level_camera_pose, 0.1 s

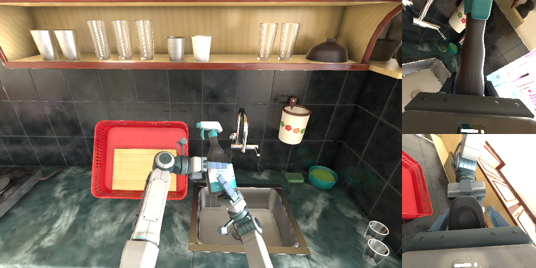R 51 501 562, -57 -70 42, 31 -66 -68, 85. L 71 476 602, 95 22 22, 31 -68 -67, 56. Head 2 29. Camera 960, 0 49 87, 100 0 0
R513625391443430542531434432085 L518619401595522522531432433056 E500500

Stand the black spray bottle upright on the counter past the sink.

R514626390442430542531433432085 L518619400595523522532433433049
